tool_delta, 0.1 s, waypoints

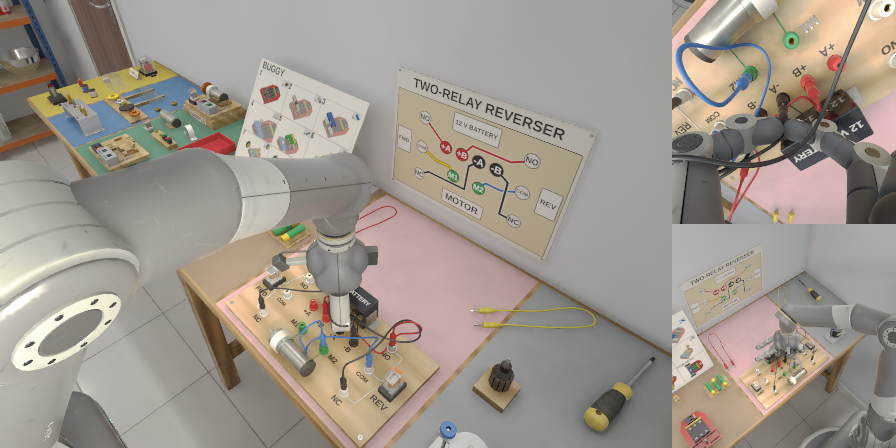R -15 629 482, 0 100 0, -5 0 100, 0, tips 0 -13 158, 30 123 158, 0 9 161, -30 123 158. Base. Camera 1553, -2 66 75, 100 3 0

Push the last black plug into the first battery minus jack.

R500500501500499499500t500503498i500498502m500493497r500496503 B500500500
